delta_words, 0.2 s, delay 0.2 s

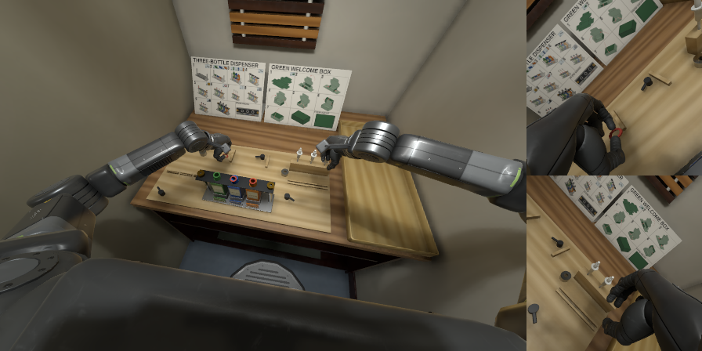R 217 461 373, 0 100 0, -6 0 100, 24, tips 14 28 124, 24 66 125, 6 67 125, -10 41 66, -22 39 59. L -159 554 480, 0 100 1, -39 1 -92, 3, tips 17 -33 106, 18 -59 108, 6 -44 66, -10 -42 58, -22 -41 53. Base. Camera 689, 0 82 57, 100 0 0

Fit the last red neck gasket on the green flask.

R right 0 open 1t500500500i501500500m500501500r500500500l500500499 L left 14 up 39 near 94 tipnear 1 cw 16 close 3t500498499i501504498m500500500r500500500l500500500 B500500500
